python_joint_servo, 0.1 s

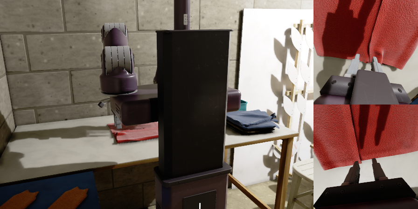R joints -6 71 2 83 0 24 97, 516 -141 854, 0 0 -100, 100 -2 0, 38. L joints -9 57 39 52 0 33 -82, 517 113 849, -1 0 -100, -100 2 1, 38. Torso joints 824. Base. Camera -844 376 1342, 91 -33 -27, -35 -94 -2
right.servo_j([-0.107, 1.243, 0.031, 1.445, -0.007, 0.417, 1.701])
right.gripper.move(0.038)
left.servo_j([-0.164, 0.990, 0.683, 0.899, 0.002, 0.573, -1.426])
left.gripper.move(0.038)
torso.move(0.824)
base.move(0.000, 0.000, 0.000)

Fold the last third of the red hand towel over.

right.servo_j([-0.105, 1.199, 0.023, 1.464, -0.007, 0.450, 1.700])
left.servo_j([-0.162, 0.939, 0.681, 0.928, 0.002, 0.600, -1.428])
